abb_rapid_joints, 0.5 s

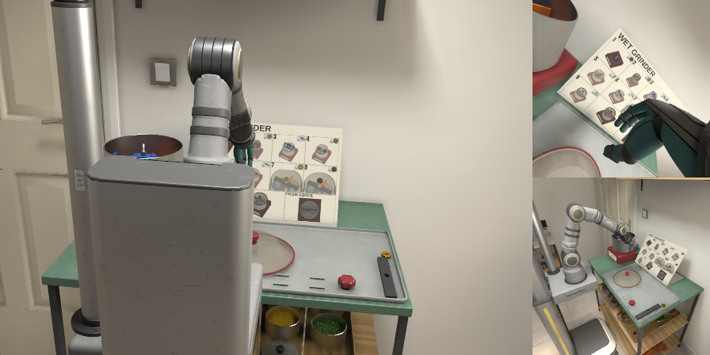R joints 3 11 3 116 -25 18 30, 520 -15 1003, 0 -4 -100, 99 -16 1, 31, tips 13 18 105, 20 61 105, 5 61 105. Torso joints 578. Base. Camera -782 -162 1506, 93 6 -37, 8 -100 4
MoveAbsJ [3.0,11.3,2.7,115.5,-25.2,17.8,29.5], vmax, fine, tool0;
g_MoveTo 30.9;
Set_thumb [12.7,17.5,104.8];
Set_index [19.6,61.1,105.4];
Set_middle [5.4,61.0,105.1];
Set_torso [578.3];
Set_base [0.0,0.0,0.0];

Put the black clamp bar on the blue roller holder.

MoveAbsJ [-6.5,14.4,-15.9,118.9,-44.5,18.9,64.6], vmax, fine, tool0;
g_MoveTo 31.3;
Set_thumb [12.8,17.2,104.8];
Set_middle [5.3,61.1,105.0];
Set_base [0.0,-0.2,0.0];
